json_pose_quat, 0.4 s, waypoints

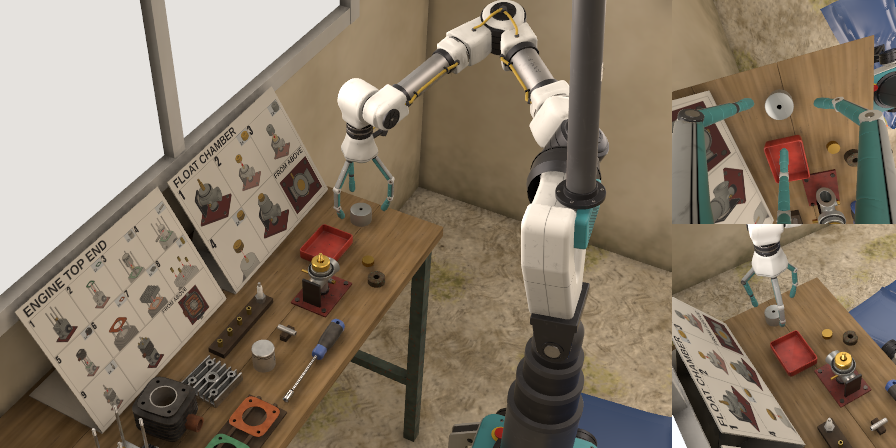R 531 -240 67, 0 0 -100, -61 79 0, 103, tips 0 -58 199, 50 29 200, -50 29 200. Camera -106 1427 1544, 29 -70 -65, -93 -38 -1
{"arm": {"position": [0.531, -0.240, 0.067], "rotation": [0.000, 0.323, -0.946, -0.002], "gripper": 0.103, "thumb": [0.000, -0.058, 0.199], "index": [0.050, 0.029, 0.200], "middle": [-0.050, 0.029, 0.200]}}

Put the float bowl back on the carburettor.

{"arm": {"position": [0.532, -0.258, 0.056], "rotation": [0.000, 0.323, -0.946, 0.000], "gripper": 0.104, "index": [0.051, 0.029, 0.200], "middle": [-0.051, 0.029, 0.200]}}
